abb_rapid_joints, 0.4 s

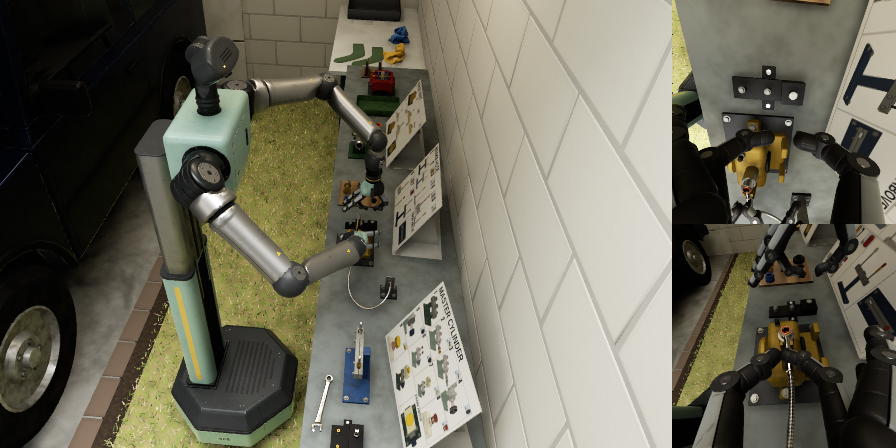R joints 49 24 -80 81 -34 8 128, 494 127 114, 0 84 -54, 100 0 0, 0, tips 0 -12 144, 23 91 138, 0 3 144, -23 91 138. L joints 85 43 -111 86 -64 -2 -46, 547 292 112, 0 -1 -100, 100 0 0, 19, tips 0 19 129, 23 -102 129, 0 -17 131, -23 -102 129. Torso joints 918. Base. Camera 491 -1292 1398, -4 76 -65, 100 7 3
T_ROB_R: MoveAbsJ [48.8,23.7,-80.1,81.5,-34.3,8.0,128.5], vmax, fine, tool0;
T_ROB_R: g_MoveTo 0.0;
T_ROB_R: Set_thumb [0.0,-11.9,143.6];
T_ROB_R: Set_index [23.0,90.9,138.0];
T_ROB_R: Set_middle [0.0,2.7,144.5];
T_ROB_R: Set_ring [-23.0,90.9,138.0];
T_ROB_L: MoveAbsJ [84.6,42.7,-111.4,86.0,-64.3,-2.2,-46.3], vmax, fine, tool0;
T_ROB_L: g_MoveTo 18.7;
T_ROB_L: Set_thumb [0.0,19.1,128.9];
T_ROB_L: Set_index [23.0,-102.2,129.0];
T_ROB_L: Set_middle [0.0,-17.3,130.6];
T_ROB_L: Set_ring [-23.0,-102.5,129.3];
Set_torso [918.1];
Set_base [0.0,0.0,0.0];

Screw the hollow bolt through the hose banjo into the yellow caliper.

T_ROB_R: MoveAbsJ [48.7,23.7,-80.2,81.2,-34.4,7.8,128.4], vmax, fine, tool0;
T_ROB_R: Set_thumb [0.0,-10.6,143.5];
T_ROB_R: Set_index [23.0,91.4,137.6];
T_ROB_R: Set_middle [0.0,1.9,144.6];
T_ROB_R: Set_ring [-23.0,91.4,137.6];
T_ROB_L: MoveAbsJ [80.3,40.5,-112.7,76.7,-59.5,-1.0,-52.2], vmax, fine, tool0;
T_ROB_L: g_MoveTo 18.9;
T_ROB_L: Set_thumb [0.0,19.3,129.0];
T_ROB_L: Set_index [23.0,-102.3,128.9];
T_ROB_L: Set_middle [0.0,-17.4,130.5];
T_ROB_L: Set_ring [-23.0,-102.4,128.9];
